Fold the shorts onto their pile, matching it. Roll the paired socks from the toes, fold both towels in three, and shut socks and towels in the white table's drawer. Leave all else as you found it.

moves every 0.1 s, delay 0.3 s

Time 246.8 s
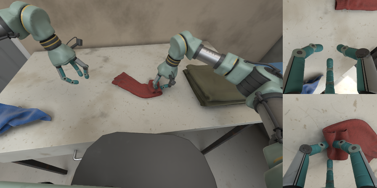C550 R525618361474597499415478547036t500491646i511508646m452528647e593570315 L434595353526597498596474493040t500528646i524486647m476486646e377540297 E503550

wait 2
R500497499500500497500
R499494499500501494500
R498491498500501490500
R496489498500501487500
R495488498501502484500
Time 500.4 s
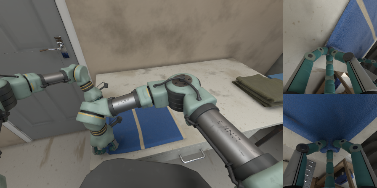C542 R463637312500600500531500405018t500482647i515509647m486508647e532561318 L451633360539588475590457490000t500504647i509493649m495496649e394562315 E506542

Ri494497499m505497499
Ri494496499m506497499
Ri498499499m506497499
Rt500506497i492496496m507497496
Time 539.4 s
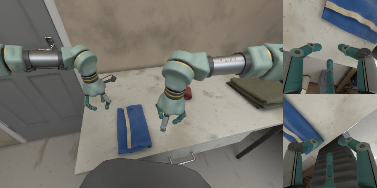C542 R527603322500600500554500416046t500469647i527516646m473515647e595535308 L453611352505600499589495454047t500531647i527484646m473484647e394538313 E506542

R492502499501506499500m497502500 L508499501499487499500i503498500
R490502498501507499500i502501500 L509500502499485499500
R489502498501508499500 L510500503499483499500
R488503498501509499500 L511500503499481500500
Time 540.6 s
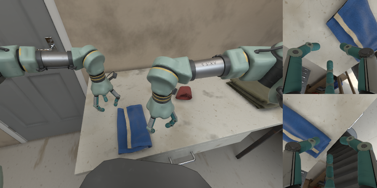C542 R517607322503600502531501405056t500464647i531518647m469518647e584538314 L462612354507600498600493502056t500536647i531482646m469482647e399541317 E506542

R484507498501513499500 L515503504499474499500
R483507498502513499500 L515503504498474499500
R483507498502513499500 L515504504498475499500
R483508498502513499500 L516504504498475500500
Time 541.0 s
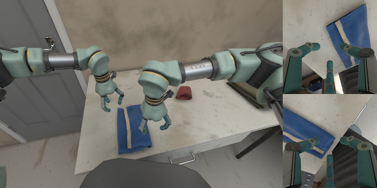C542 R512609321505600503518502402056t500464647i531518647m469518647e578540316 L466614356509600498595492530056t500536647i531482646m469482647e402543319 E506542

R483508497501512499500 L516504504498475500500e514504508
R484508497502512499500 L516504503498475500500
R484508498502512499500 L515505503498476499500
R485508498502512499500 L515505503498476499500
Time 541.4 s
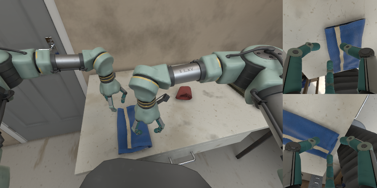C542 R507611321506600504506503400056t500464647i531518647m469518647e574541317 L470615357510600498585492552056t500536647i531482646m469482647e405544321 E506542

R485509498501511499500 L514505503499477499500
R485509498501511499500 L514505503499478499500
R486509498501510499500 L513505503499480499500
R487509498501510499500 L512506503499481500500
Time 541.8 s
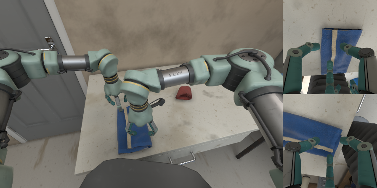C542 R501615321508600505492505400056t500464647i531518647m469518647e566545319 L475617359511599499567494574056t500536647i531482646m469482647e409546324 E506542

R488509498501509499500 L512505503499482500500
R489509498501508499500 L511506502499483500500
R490509498501507499500 L510506501499485499500
R491508498501507500500 L509506501499487499500
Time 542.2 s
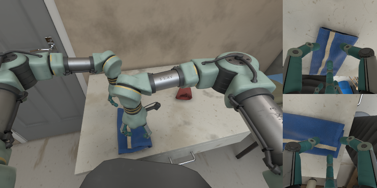C542 R497618321510599504481506402056t500464647i531518647m469518647e560547320 L479619360511599500549494587056t500536647i531482646m469482647e412548325 E506542

R492508498501505500500 L508505501499489500500
R493509498501505500500 L507506501500491500500
R495509499 L506506500500494500500
R497509498 L505507500500496500500
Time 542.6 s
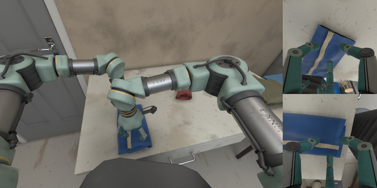C542 R494620321511599504475507404056t500464647i531518647m469518647e557549320 L481621361512599500537495593056t500536647i531482646m469482647e414550326 E506542

R498509498500501500500 L504507500
R499510498 L503508500
R499511499 L502509499500499500500
R499512499 L502511499
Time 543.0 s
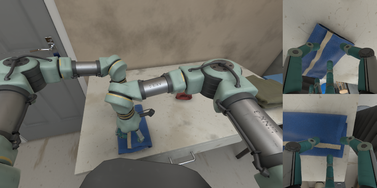C542 R492624320511599504471508404056t500464647i531518647m469518647e555552320 L483624361512599501530496595056t500536647i531482646m469482647e415552327 E506542

R499512499 L502512499
R500512499 L502512499
R500512498e500514500 L502512499e503507501
R500511498 L502511499e504508502
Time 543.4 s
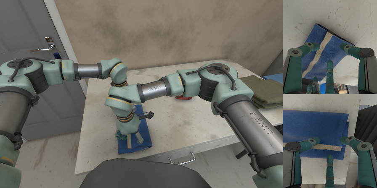C542 R492628320512599504471507405056t500464647i531518647m469518647e554555321 L484627361512599501529496595056t500536647i531482646m469482647e416555327 E506542

R500509498 L501509499
R500506499 L501507499
hold
hold
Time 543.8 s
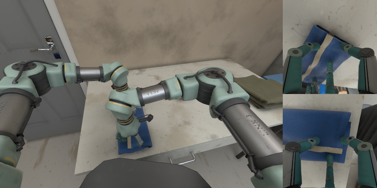C542 R492632320512599504471507405056t500464647i531518647m469518647e553559321 L484631362512599501529496595056t500536647i531482646m469482647e417557327 E506542

hold
R501499499
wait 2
R502500499499500504500t500505500i495497500m505497500 L501500499500500503500t500494500i496502500m505503500
R502502499498500508500 L502501499500500505500
R502502500497500508500t500505500 L502501499500500506500t500494500i496502500m505503500
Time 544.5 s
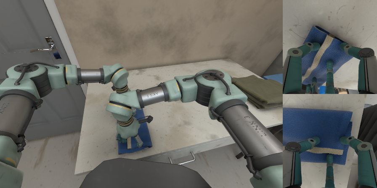C542 R491633320512599504471507405056t500464647i531518647m469518647e553560321 L484633362512599501529496595056t500536647i531482646m469482647e417558327 E506542

Rt500505500i495497500m505497500 L502500499500500504500t500494500i496502500m505503500
Rt500505500i495497500m505498500 Lt500494500i496502500m505503500
Rt500505500i495497500m505497500 Lt500494500i496502500m505503500
Rt500505500i495497500m505497500 Lt500494500i496502500m505503500
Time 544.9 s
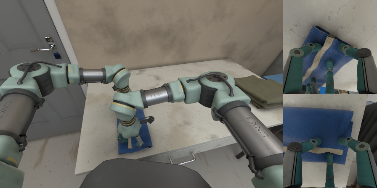C542 R492634320505600502471504404045t500469647i527516647m474515647e558562320 L484633362508600501530497595045t500530647i527484646m474485647e420557328 E506542

Rt500505500i495497500m505497500 Lt500494500i496503500m505503500
Rt500505500i495497500m505497500 Lt500494500i496503500m505503500
Rt500505500i495497500m505497500 Lt500494500i496503500m505503500
Rt500505500i495497500m505497500 Lt500494499i496502500m505503499
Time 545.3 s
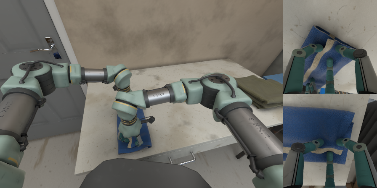C542 R491634320504600501471503404032t500476647i521512647m480512647e558563320 L484633362507600501530497595032t500522647i523487646m479488647e420557329 E506542

Rt500505500i494497499m505497500 Lt500494499i496502500m505503499
Rt500505500i494496499m505497499 L500499499t500495500i496502500m505503500
Rt500505500i494497499m505497499 Lt500496500i496502500
Rt500505500i495497500m505497500 Lt500495500i496503500m504502500
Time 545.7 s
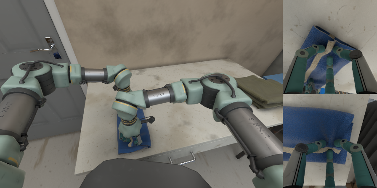C542 R491634320504600501471502404020t500482647i516509647m485509647e558563320 L484633362507600501530497595019t500515647i518490647m485491647e420557329 E506542

Rt500506500i495497500m505497500 Lt500495500i496503500m505503500
Rt500506499i495497499m506497499 Lt500495500i495503500m505503500
R501500498t500507499i494496499m507496499 Lt500495500i495503500m505503500
Rt500507499i493496499m507496499 L501499499t500494499i494504499m506503499
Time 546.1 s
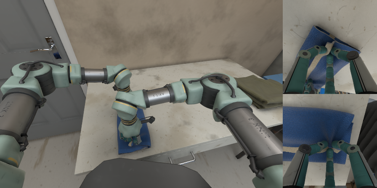C542 R491634320504600501471502404010t500487647i511507647m489506648e558563320 L484634362507600501530497595009t500509647i514492647m490494647e420557329 E506542

Rt500504499i495497498m505498498 Lt500493499i492505499m507504499
Rt500515492i481489488m519490488 Lt500497499i496503498m507504499
Rt500526484i469482476m531483476 Lt500490495i487508493m511506494
Rt500532478i463479466m538479466 Lt500479488i474516482m524513482
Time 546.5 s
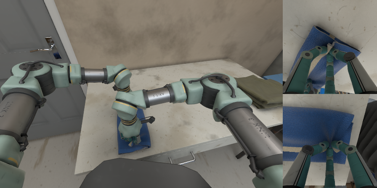C542 R491634320504600501471503404006t500489649i510506649m490505649e558563320 L484634362507600501530497595004t500506648i513492649m493496648e420557329 E506542

Rt500531479 Lt500470480i464522470m534519469
Ri464479467m536480467 Lt500468477i462523466m535521465
hold
Li463523467
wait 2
R500497499501500499500 L500497498500500499500
R500494499 L499494498
R499491498501500497500 L498491498500500498500
R498490497501500497500 L497489498501500497500
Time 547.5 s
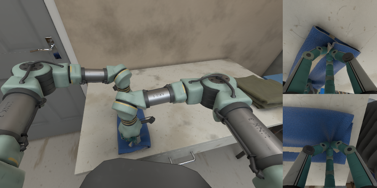C542 R491634320504600501471503404003t500490648i509505648m492504648e558563320 L484634362507600501530497595000t500505648i511492649m495496648e420557329 E506542

R497490497502500496500 L497490498501500497500
R496492497502500496500 L496492498501500496500
R495494497502500496500 L496494497501500496500
R495497497502500496500 L495497497500500496500
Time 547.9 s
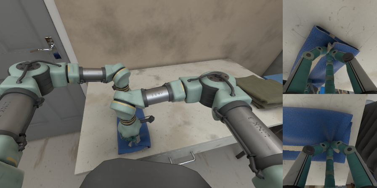C542 R491632320507600502471504404003t500490648i509505648m492504648e555560321 L483632361509600501530496595000t500505648i511492649m495496648e417556328 E506542

R494499497502500496500 L494499497500500496500
R493500496502500496500 L493500497500500495500
R493501496502500495500 L493500497501500495500
R493501496 L492500497501500495500t500469478
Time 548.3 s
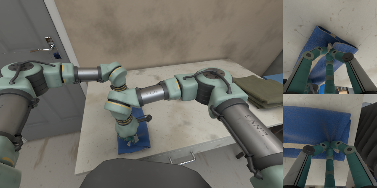C542 R490630319511599504471508405003t500490648i509505648m492504648e551558321 L482630361513599502529495595000t500505648i511492649m495496648e414557326 E506542

R494501497501500496500 L493500497501500496500
R495500497501500497500 L495500497
L497500498500500498500
hold
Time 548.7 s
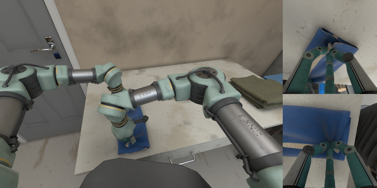C542 R487631319516599506471511405003t500490648i509505648m492504648e546557320 L480631361519598502529492595000t500505648i511492649m495496648e409558324 E506542

hold
hold
R500499498500500501500t500530480i465480468m535480468 L500499499500500501500t500470478i464522468m534520467
R499499498t500518487i476486480m524487480 L499499499t500483487i475516480m522513480
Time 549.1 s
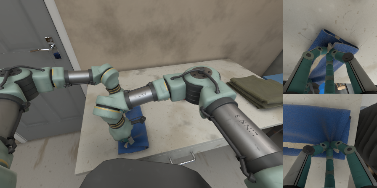C542 R486631318518598507472512405003t500490648i509505648m492504648e544557320 L479631360521598502529492595000t500505648i511492649m495496648e407559323 E506542

R498499498499500502500t500493496i501501494m498502494 L498499499500500502500t500509497i499502494m495498495
R498499498499500503500t500479498i520512498m479513498 L497498499500500503500t500528500i518491498m475486499
R497499497499500503500t500476500i523514500m476515500 L497498498500500504500t500530500i521488499m475485500
R496498497499500504500t500478501i522513501m477514501 L496498498500500504500t500525500i520488501m476485501
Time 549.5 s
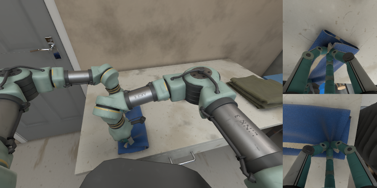C542 R486631318517598507471511405005t500489646i510505647m491504647e544557320 L478631360520598502529492595002t500507646i512493647m494497646e407559323 E506542

R495498497499500504500t500491501i510506501m490506501 L496498498500500504500t500509499i509495500m490494500
R495498497499500504500i502502500m498501500 L495498498500500504500t500501500i502499500
R495499496499500504500i499500500 L494498498500500504500
R495499496498500504500 L494499498499500504500m501500500
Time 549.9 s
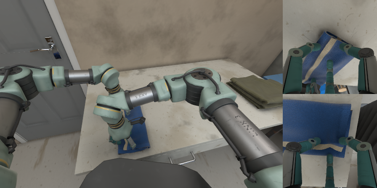C542 R484631318514599505471509405058t500463646i532518646m467519646e545558320 L477631360516599502529493595058t500537646i532482646m468482646e408558324 E506542

R494499496498500505500 L493498498499500505500
R494498496498500505500 L493498498499500505500
R493498496498500505500 L493498498500500505500
R492498495498500505500 L492498498500500505500
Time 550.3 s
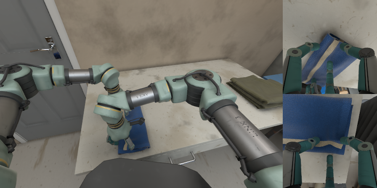C542 R483631317510599504471507405057t500464647i531518646m468518646e545559320 L475631360513599501530495595057t500536647i531482646m468482646e408557324 E506542

R492498495498500505500 L492497498500500505500
R492497496 L492497498499500505500
R492496497499500503500 L492496497499501504500
R492494497 L492495496499502504500
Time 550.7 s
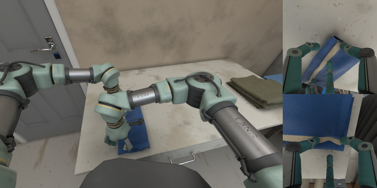C542 R480631316504600501471503404057t500464647i531518646m468518646e546562320 L472631360507600501530497595056t500536647i531482646m469482646e409555324 E506542

R492492497500500502500 L492492496500503503500
R492490497500500502500 L492490496500504503500
R494487497 L492487496500505502500
R496484498 L491487495500505502500
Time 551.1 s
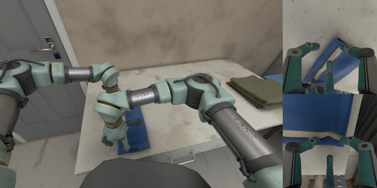C542 R477630315502600500471501404057t500464647i531518646m468518646e545562320 L469630359503600500531499595056t500536647i531482646m469482646e409553324 E506542

R501479499 L489485494500507502500
R506473500 L487484491501509501500
R514468502 L485482487501512500500
R520465503 L483481483502515500500
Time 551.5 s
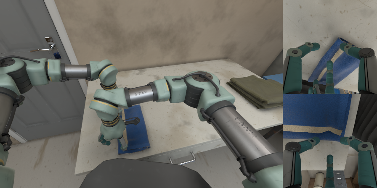C542 R475626315500600500470500404057t500464647i531518646m468518646e545560320 L466626358501600500536500593056t500536647i531482646m469482646e407550323 E506542

R528467504 L481479479502518499500
R535471505 L480478476502520499500
R544474507 L479476473502522499500
R553477508501500500500 L478476471502523499500
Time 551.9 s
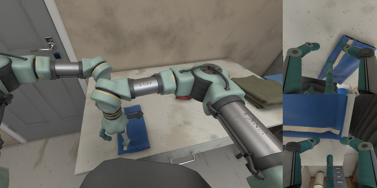C542 R480616316500600500470501404057t500464647i531518646m468518646e550553320 L461621354501600502550498587056t500536647i531482646m469482646e401546319 E506542

R561478509 L478476470502524499500
R567479508502500500500 L478476469502524499500
R570480509502500499500 L479477469502524500500
R570482508502500499500 L480478470502523500500
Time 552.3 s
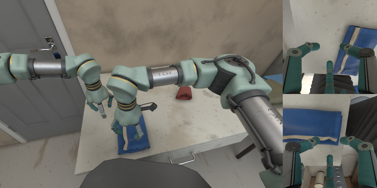C542 R495609318500600501470501404057t500464647i531518646m468518646e565547320 L454614346503600504569495572056t500536647i531482646m469481646e391542311 E506542

R567485508502500499500 L481480472502521500500
R562487507 L484482475502519499500
R552490506502500500500 L486485479501516499500
R542493504 L490488483501512499500
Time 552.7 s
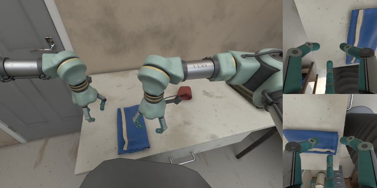C542 R516603321500600503470503405057t500464647i531518646m468518646e586542314 L447608337505600505585493553056t500536647i531482646m469481646e382539303 E506542

R527496502 L493492489500508500500
R515497501
L499497497
hold
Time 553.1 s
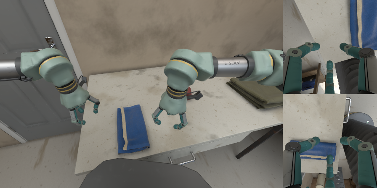C542 R529601323500600505470505405057t500464647i531518646m468518646e597541309 L443604332506600506591492541056t500536647i531482646m469481646e377538297 E506542

hold
hold
R506497496501503500500
R511495494501506501500
R517492491502510502500
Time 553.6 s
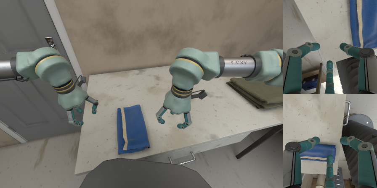C542 R531601323500600505470505405057t500464647i531518646m468518646e600540307 L443603331506600506592492538056t500536647i531482646m469481646e377538296 E506542

R522489489502513503500
R526487486502516504500
R529486485502518505500
R533485483502520505500
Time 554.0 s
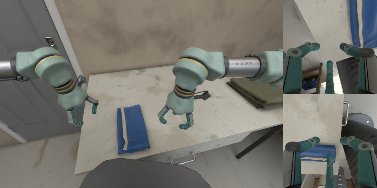C542 R535600322500600506464506407057t500464647i531518646m468518646e605540304 L443603331506600506592492538056t500536647i531482646m469481646e377538296 E506542

R535484482503521506500
R537483480503522506500
R538482480503523506500
R538482480503524506500
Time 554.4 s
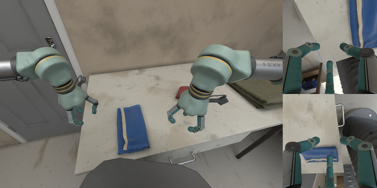C542 R543596318496600509447506416057t500464647i531518646m468518646e615540296 L443603331506600506592492538056t500536647i531482646m469481646e377538296 E506542

R538482480503524505500
R537482480503523505500
R536482481503522505500
R534484482503521505500
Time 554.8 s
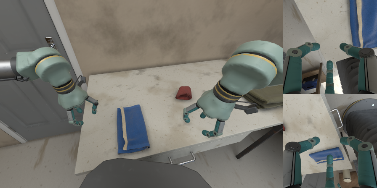C542 R554590312492599514427504431057t500464647i531518646m468518646e627541283 L442603332506600506592492538056t500536647i531482646m469481646e376538296 E506542

R532485483502520505500
R528486485502518504500
R524487487502515504500
R520490489502512503500
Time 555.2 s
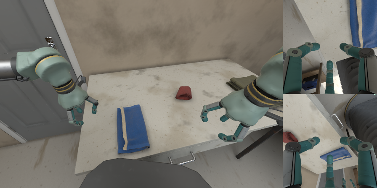C542 R564586307491598519414502448057t500464647i531518646m468518646e634542273 L442603332506600506592492538056t500536647i531482646m469481646e376538296 E506542

R515492491501510502500
R510495494
hold
hold
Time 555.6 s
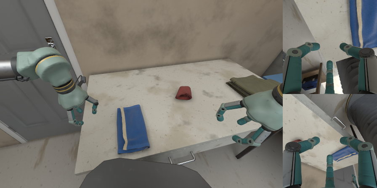C542 R573582303490597523406499465057t500464647i531518646m468518646e640543260 L442603332506600506592492538056t500536647i531482646m469481646e376538296 E506542

R500498499
hold
hold
hold
